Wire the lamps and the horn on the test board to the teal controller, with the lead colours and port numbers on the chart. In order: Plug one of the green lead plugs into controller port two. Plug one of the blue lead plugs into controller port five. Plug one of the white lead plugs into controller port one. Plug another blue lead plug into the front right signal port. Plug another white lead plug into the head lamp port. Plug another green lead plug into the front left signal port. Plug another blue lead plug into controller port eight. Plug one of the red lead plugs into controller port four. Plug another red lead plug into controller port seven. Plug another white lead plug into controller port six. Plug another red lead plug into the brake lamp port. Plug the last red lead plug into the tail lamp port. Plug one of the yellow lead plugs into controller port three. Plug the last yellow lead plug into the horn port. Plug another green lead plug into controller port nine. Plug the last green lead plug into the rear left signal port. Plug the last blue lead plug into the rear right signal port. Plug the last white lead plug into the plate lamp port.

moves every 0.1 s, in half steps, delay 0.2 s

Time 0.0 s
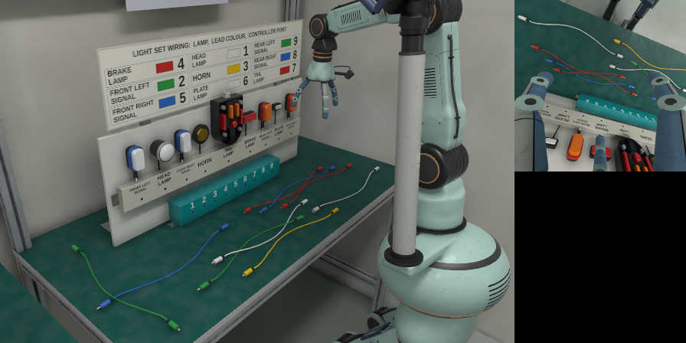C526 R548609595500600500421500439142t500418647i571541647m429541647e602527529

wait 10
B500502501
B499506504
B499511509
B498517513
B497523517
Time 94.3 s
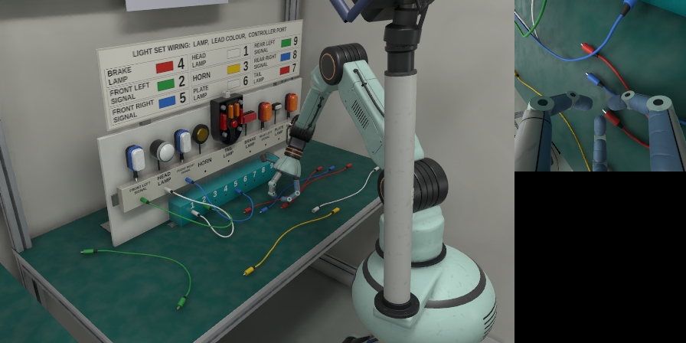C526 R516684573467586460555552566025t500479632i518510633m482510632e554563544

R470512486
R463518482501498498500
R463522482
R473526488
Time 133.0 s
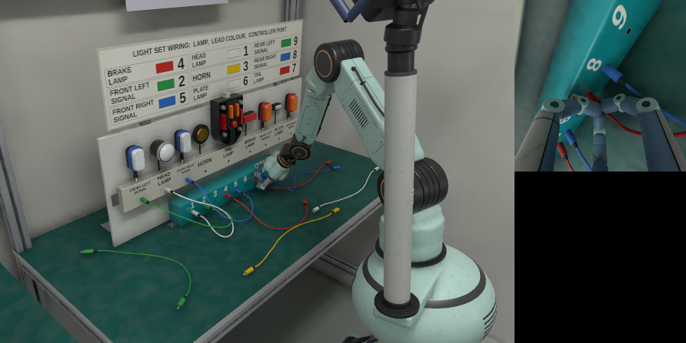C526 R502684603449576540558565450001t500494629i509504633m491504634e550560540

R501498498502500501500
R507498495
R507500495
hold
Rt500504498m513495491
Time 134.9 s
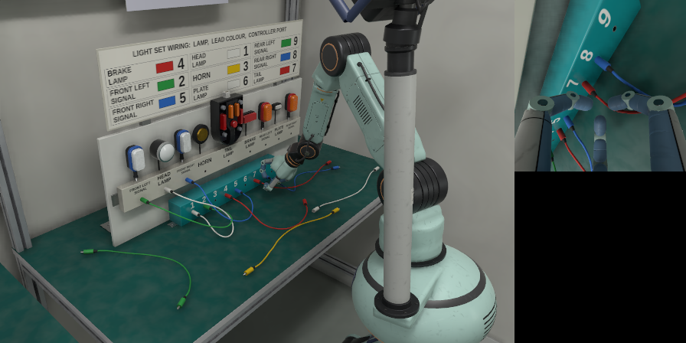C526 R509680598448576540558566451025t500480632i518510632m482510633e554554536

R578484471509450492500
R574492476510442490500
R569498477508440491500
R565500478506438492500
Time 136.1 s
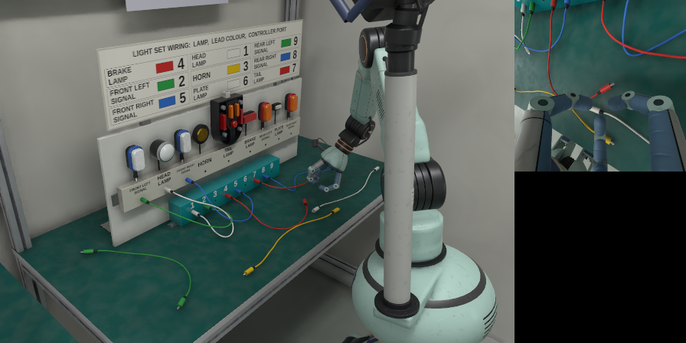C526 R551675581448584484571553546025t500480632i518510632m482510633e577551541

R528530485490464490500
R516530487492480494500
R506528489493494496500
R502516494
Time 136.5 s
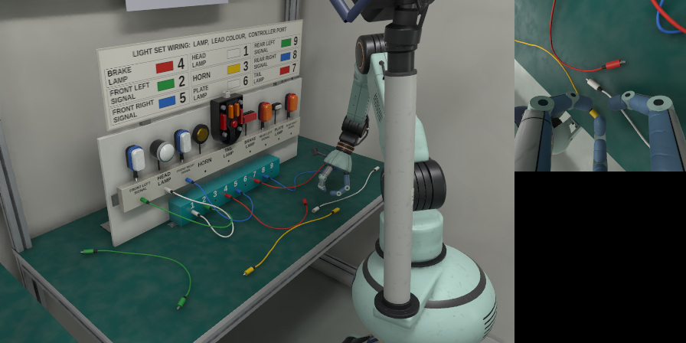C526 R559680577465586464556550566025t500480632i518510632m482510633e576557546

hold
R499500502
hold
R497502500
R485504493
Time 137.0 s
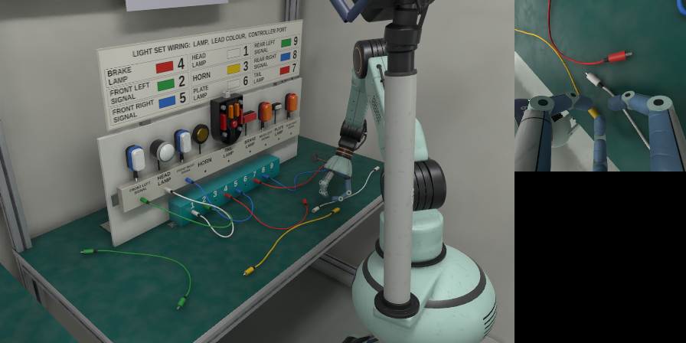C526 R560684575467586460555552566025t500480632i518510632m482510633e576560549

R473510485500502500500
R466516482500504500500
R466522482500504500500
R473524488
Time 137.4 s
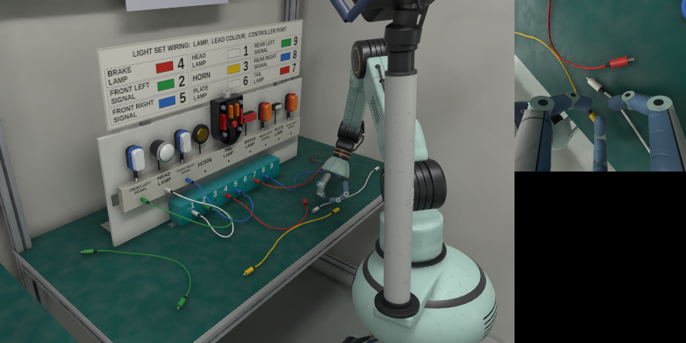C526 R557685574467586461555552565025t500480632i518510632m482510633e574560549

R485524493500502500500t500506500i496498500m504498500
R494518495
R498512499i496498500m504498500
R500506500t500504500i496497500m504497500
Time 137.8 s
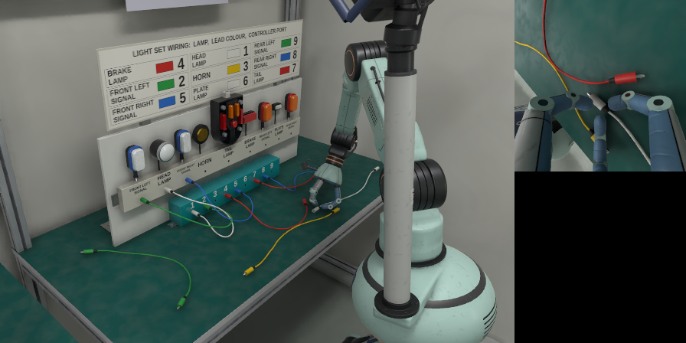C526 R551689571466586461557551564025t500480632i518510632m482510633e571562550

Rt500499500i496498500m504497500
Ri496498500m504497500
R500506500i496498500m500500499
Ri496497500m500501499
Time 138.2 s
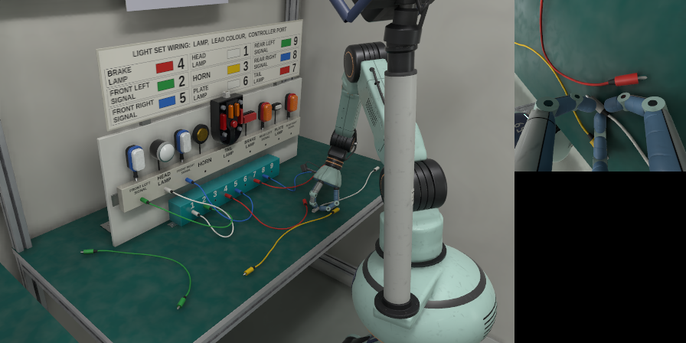C526 R550691571466586461557552564014t500485632i513507633m487507633e571563550

Rt500499501i496497500
R500504500t500501500i499499499m503499499
Rt500503499i496498496m506497497
R500498500
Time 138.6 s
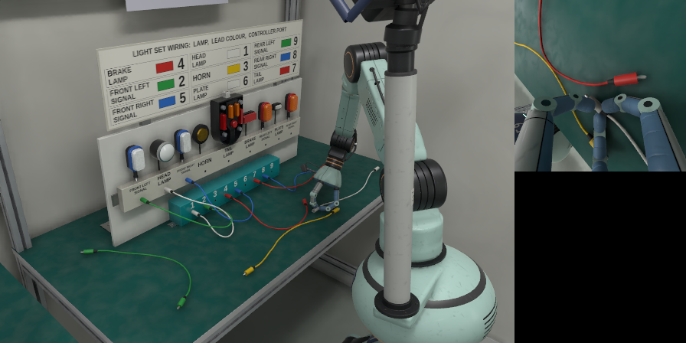C526 R551692571466586461557552564012t500483632i509505633m487507632e571563550

R498490499
R498470499m505498498
R500454500t500502499i495498497
R500468500i494497496m506498497
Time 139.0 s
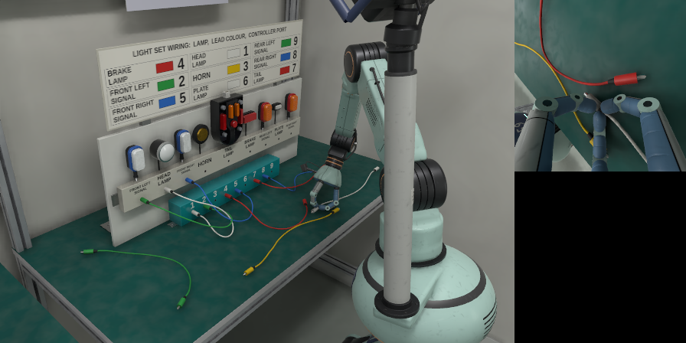C526 R551691571466586461557552564008t500486631i509505632m489505631e571563550

R500490500t500502499i493497496m506498496
Ri492497495m507498495
Rt500502500m508498495
Rt500502499i491497493m509498494
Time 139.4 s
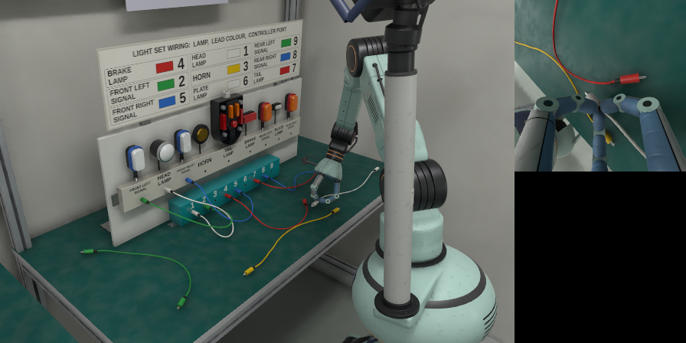C526 R550684571466586461557551564006t500487630i509504632m490504632e571558547

R499496502502500501500i491497494
R493488502503502503500t500503499i491496494m509496494
R486480504505506504500
R478482505505518507500
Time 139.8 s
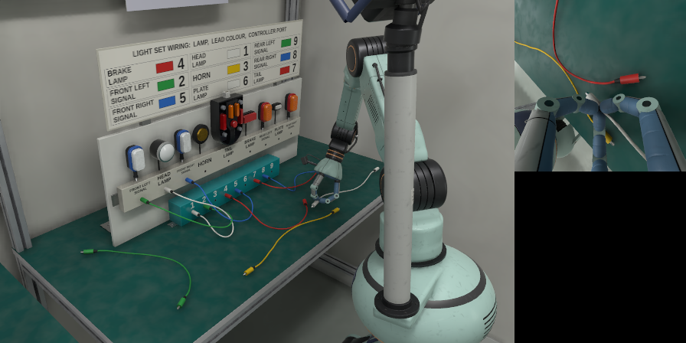C526 R550684571466586462557551564005t500488629i508504632m490504632e571558546

R472486505504532508500t500502501i490497494m510497495
R468488507502544510500
R467492509503550513500t500502500m510497494
R464496509501554511500i489496492m510497493
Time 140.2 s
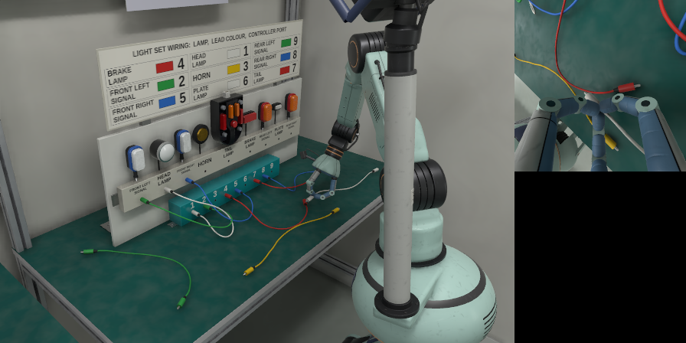C526 R545680572457585470563552558003t500491629i508502632m490503632e571554543

R462496508500554510500t500502499m511497493
R458496510499554507500
R455500510499556507500i489496493
R453500513499556504500
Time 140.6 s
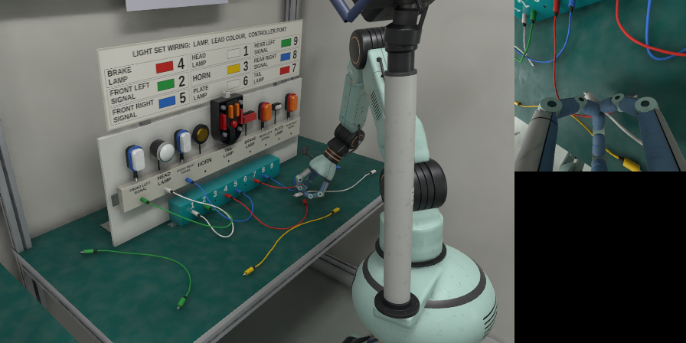C526 R537679575443581491576557530002t500491629i508502633m490503633e571551540

R453500513497554503500
R450502513497552503500t500503499
R448504516499548502500i488496492
R445504517496548502500
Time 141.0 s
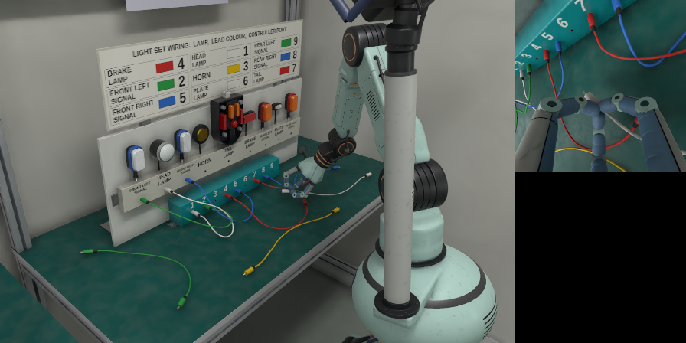C526 R527679578441579514580560496002t500491629i508502633m491503633e565549535

R442506520496548502500m511496492
R440508523496544505500
R438510524495540506500
R441512527496530505500
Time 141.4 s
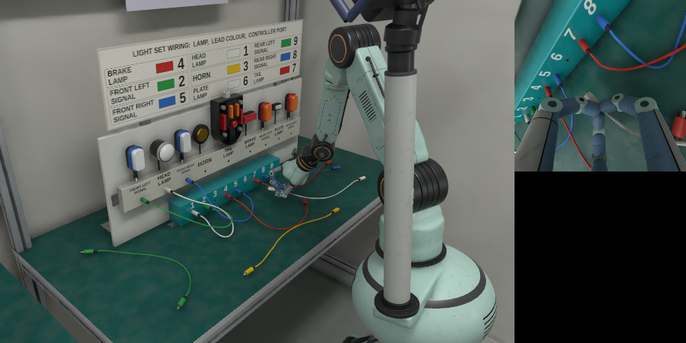C526 R515680582449579532572561466002t500492629i508502633m491503633e556549531

R447514526499518504500
R462512523
R478510518
R490506510502500501500
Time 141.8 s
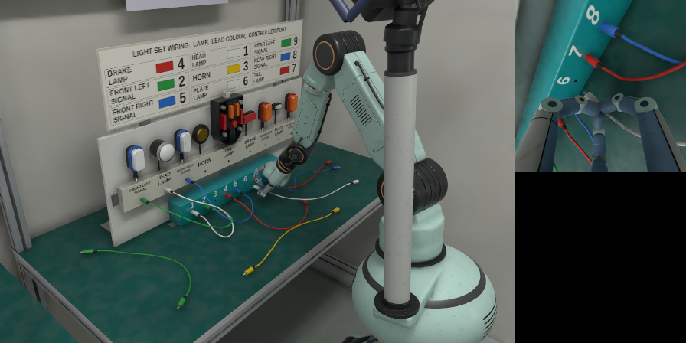C526 R502683588454579541560562449002t500492629i508502633m491503633e547554531

hold
hold
hold
R499498502503500500500
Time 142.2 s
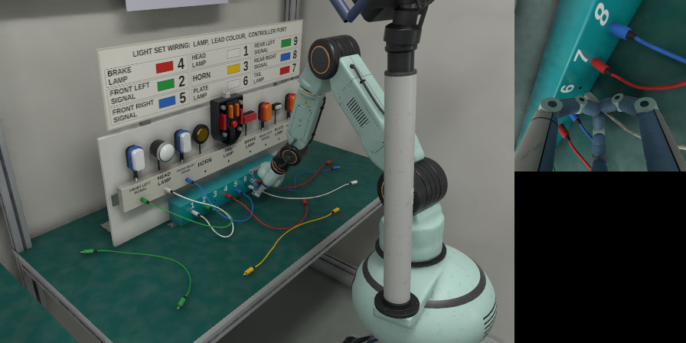C526 R499684591454578542559563449002t500492629i508502633m491503633e545556532

R495498503507504498500
R491500505505504497500
R491500505503502497500
R492500506
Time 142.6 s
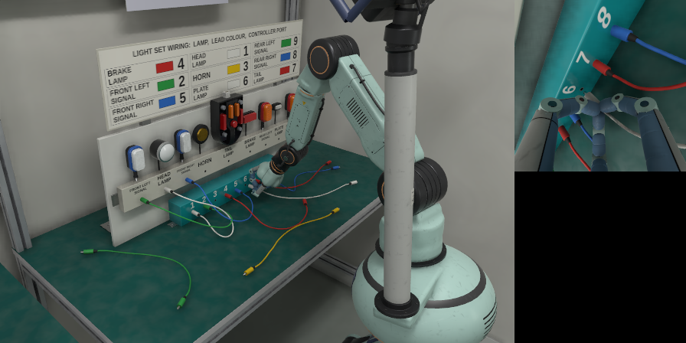C526 R498684591455577544558563450002t500492629i508502633m491503633e545556532

R491500508
R491500508
R491500508
R491498508
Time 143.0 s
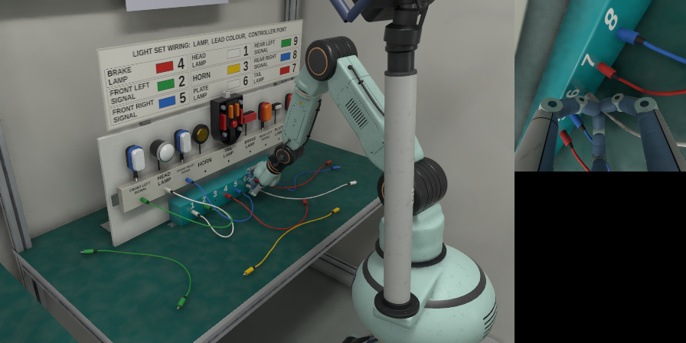C526 R496684592456577546559563450002t500492629i508502633m491503633e544557532

R488498508
R485500511
R486500514
R486500514
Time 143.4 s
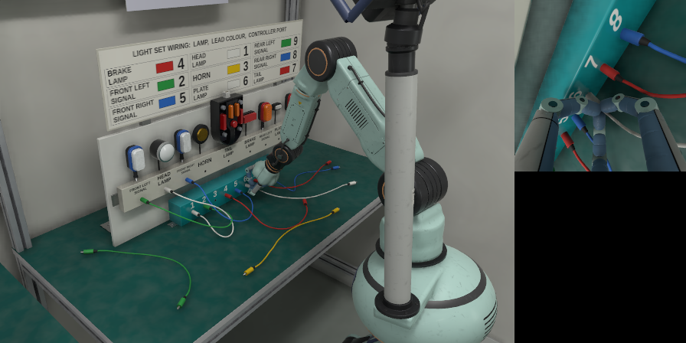C526 R495684593456578545559563450002t500492629i508503633m491504633e543558532

R483498514
R480498517
R499502502500500500500
R500500500t500501500
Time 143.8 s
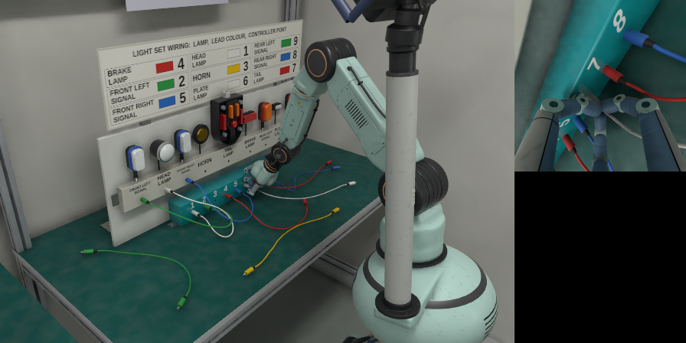C526 R494684594457578545559563449003t500493629i508505633m490506633e543558532

hold
R496498505502500501500
R496500505
hold
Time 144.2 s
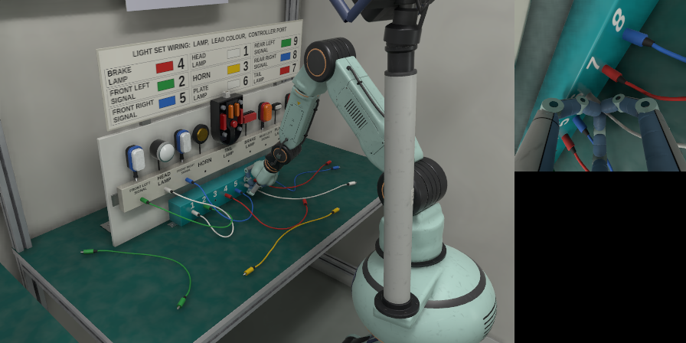C526 R494684594457578545559563449002t500493629i508504634m490505633e543558532

R497498503
R500498500
R505498497
R507498495
Ri488495491m512495492
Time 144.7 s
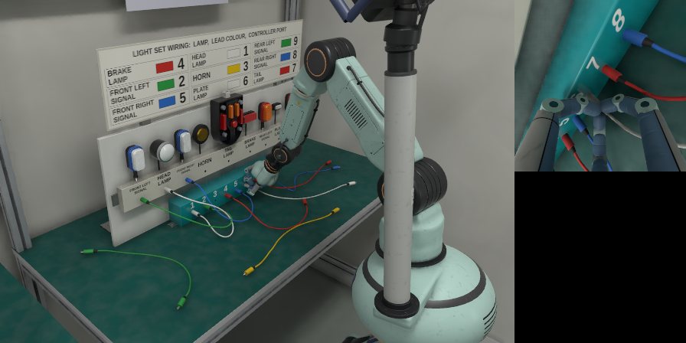C526 R494684594456578546559563450002t500493630i508503634m490504633e543558532

Rt500503498
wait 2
R505500497t500500499i492498493m508498493
R508500494t500493501i501503497m499503497
R512498489t500489503i509508499m493507499
R515496489t500489503i510509500m491508500
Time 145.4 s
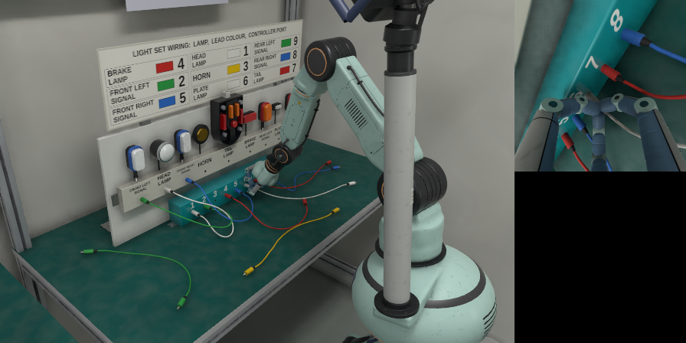C526 R495684593456577546559563450002t500492630i508502634m490503634e543558532

R513496490i509507501
R510496490i504503500
R514486486m499501500
R518476484
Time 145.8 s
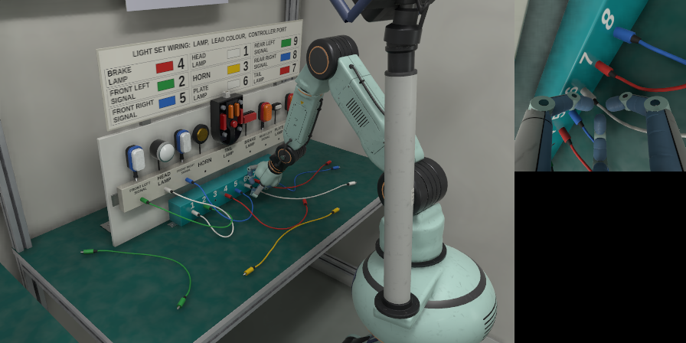C526 R498684591456577546559563450022t500480633i516510633m483509632e544556531

R527470480498498499500
R533468478495492496500
R536474478492486491500
R537480481490484487500
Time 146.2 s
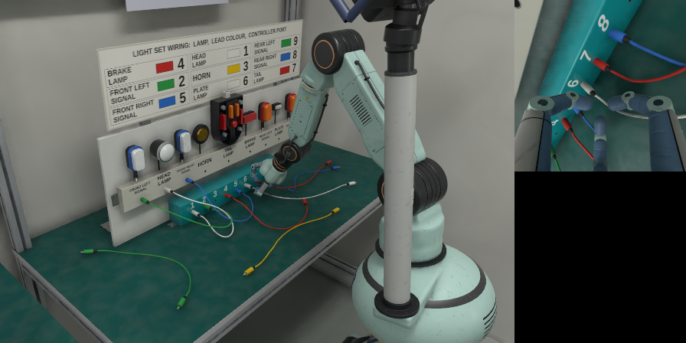C526 R502679588456578545560563450025t500479633i518511632m482510633e548551528

R538484482495478478500
R541488479501472470500
R545492477508468465500
R546494476513466459500
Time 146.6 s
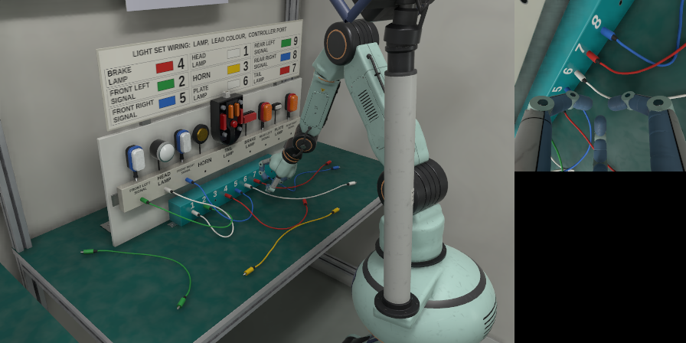C526 R510674583460584536572553456025t500479633i518511632m482510633e554545523

R546498476513462456500
R545502477513462456500
R543504479512462458500
R541506479512462458500
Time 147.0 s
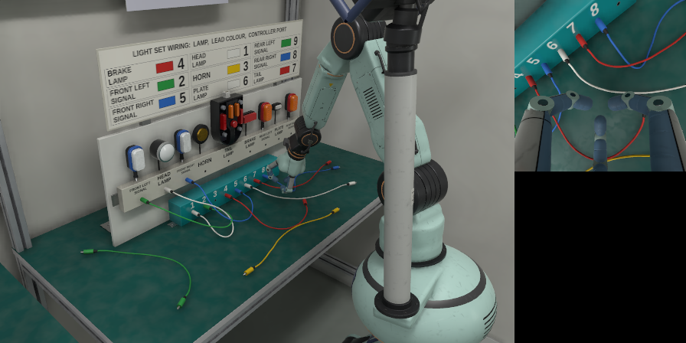C526 R521673578477591535593531481025t500479633i518511632m482511633e556540518

R541508479512462458500
R539508481512462461500
R536510485513466469500
R530510489515472476500
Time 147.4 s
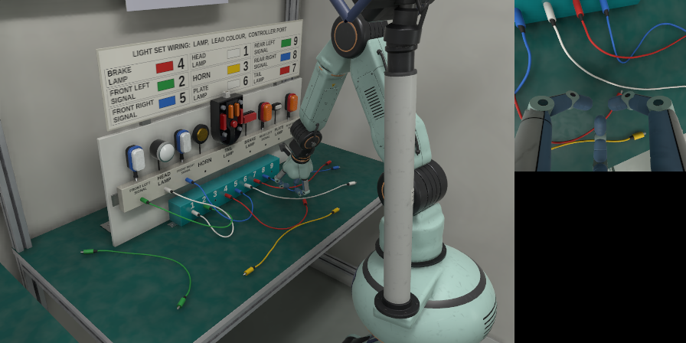C526 R531673574496592539599500512025t500479633i518511632m482511633e556539514

R527510489514476483500
R526512490512476489500
R525514492508478494500
R525516492507482498500
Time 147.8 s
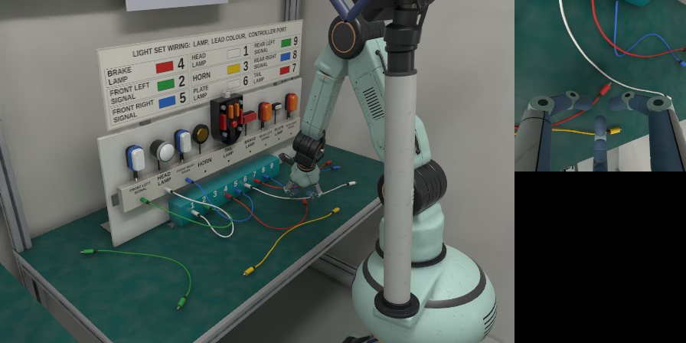C526 R538675571503587549592479532025t500479633i518511632m482511633e554539514

R525520495503486500500
R521526497500490500500
R516528500498496499500
R509528502497500497500
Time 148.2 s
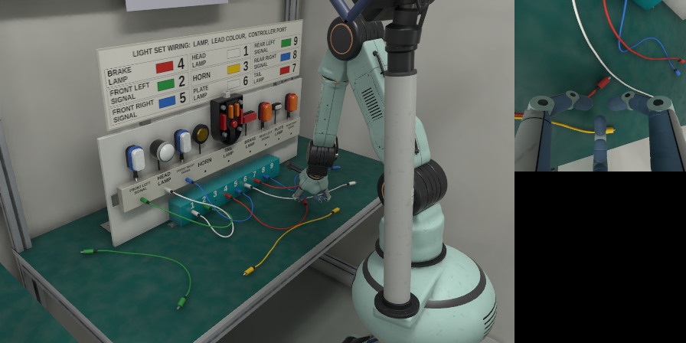C526 R544679569498585553586475544025t500479633i518511632m482511633e554541517

R503518503
R502506501
hold
hold
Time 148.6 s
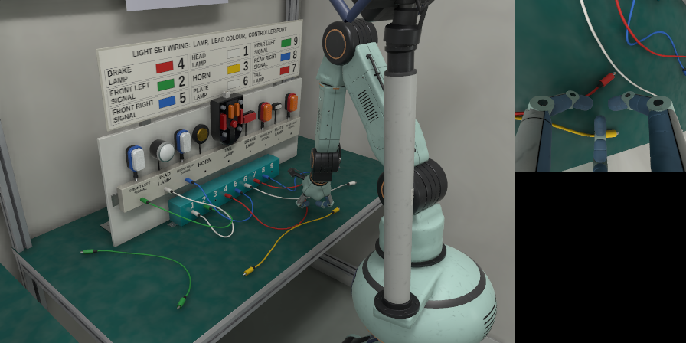C526 R546684570498585552585474546025t500479633i518511632m482511633e552545523

R493504515
R486510530
R484516538
R482520537498498499500
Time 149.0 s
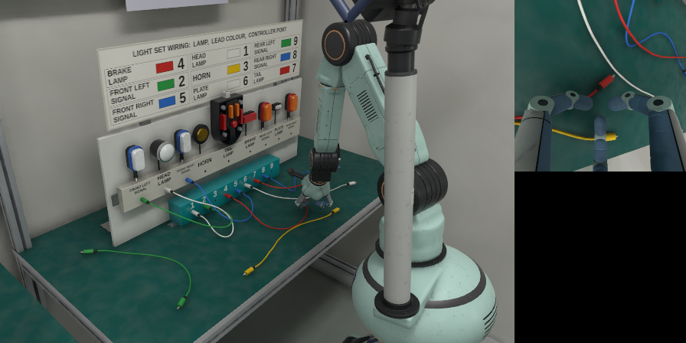C526 R545685572498585552585474546025t500479633i518511632m482511633e552546523

R487524525
R492522516t500506500i496497500m504497500
R496516507
R499512502m504497500
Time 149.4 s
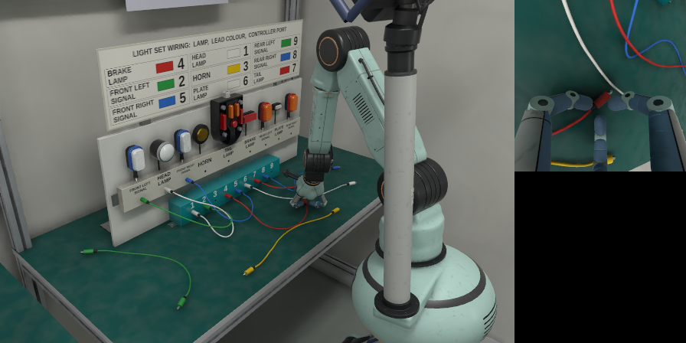C526 R542690579498586551585474546025t500479633i518511632m482510633e550550528

R500506500t500504500i496498500m504498500
Rt500504500i500500501m504498500
Rt500504500m504498500
Rt500500499i499500500m501500499
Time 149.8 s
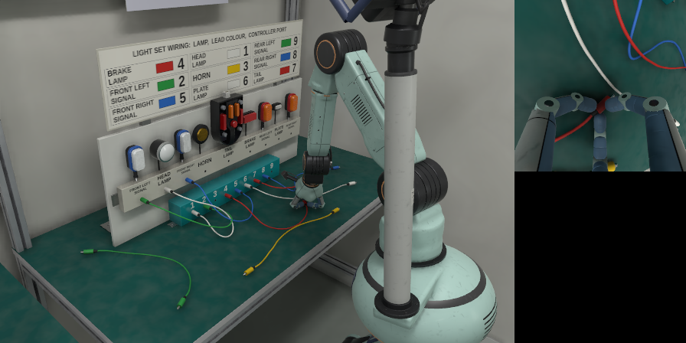C526 R541691579498586551585474546014t500486633i514508632m487507633e549552530

R500504500t500502498i495497498m504498497
Rt500502497i494497497m504497496
R500504500
Ri496498499
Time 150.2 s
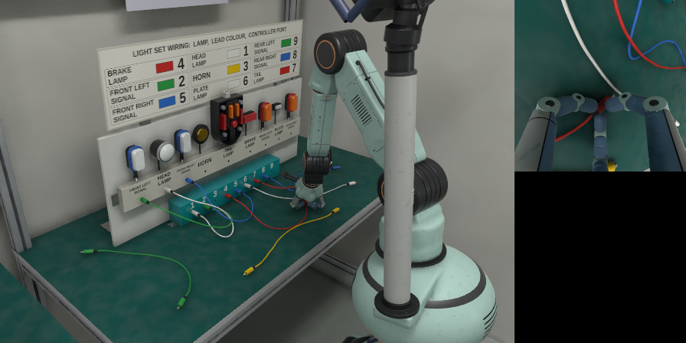C526 R541691579498586552585474546013t500487632i514508632m488507633e548553530

R500498500i499499500
R500490500i500500502
R500470500t500502499i499499500m504498498
R500456500t500502499i498499499
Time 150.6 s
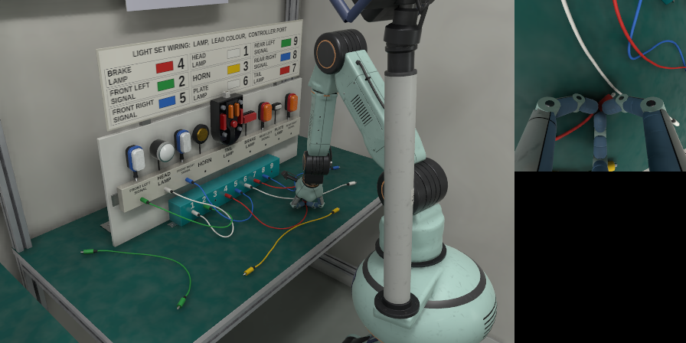C526 R541691579498586551585474546008t500488631i510506630m490506631e549552530

R501468498t500502500i499499499m502499499
Rt500502499i498499499m502498498
Rt500503499m503497498
Rt500502499i499500500
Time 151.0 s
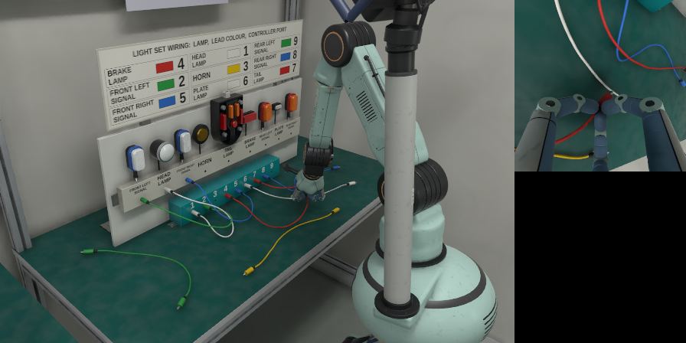C526 R542684579498586551585474546006t500489631i510505630m491506631e552547525

Ri499500500
Rt500503498m504496497
R499498502
R496486502503500503500t500504498i498499500m505496497
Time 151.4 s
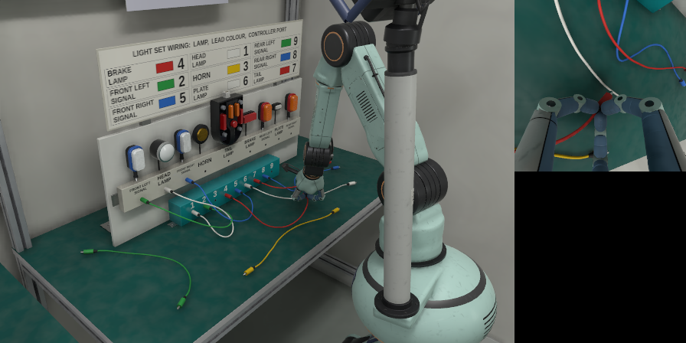C526 R542684579498586551585474546006t500489631i509505630m490506631e552547525

R491474505505496504500
R480462512508488506500m505495496
R471456520508482509500
R464456527508476509500
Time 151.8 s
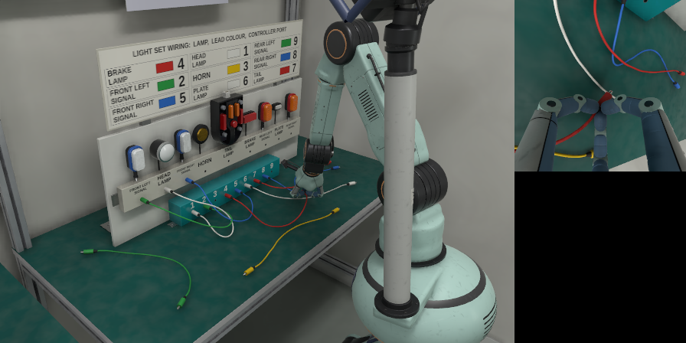C526 R540680580495584553584475548005t500489632i509505630m491506632e553545523

R462458531508470509500
R459462531509468508500
R458464532508468506500
R456468531507468504500
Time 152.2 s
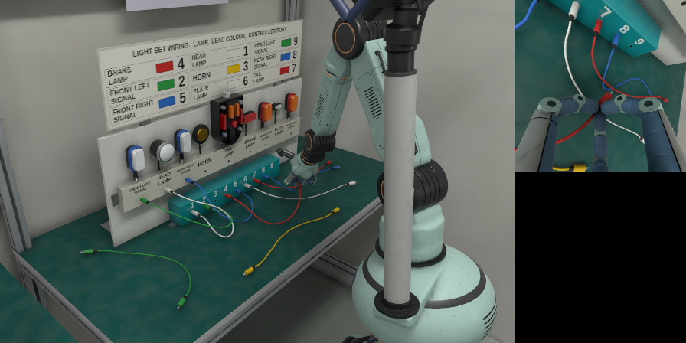C526 R531671586479580556575476562005t500489632i509505630m491506632e557541519

R455470533507466501500
R453472534508466499500
R451472537510466498500
R447474539511466496500
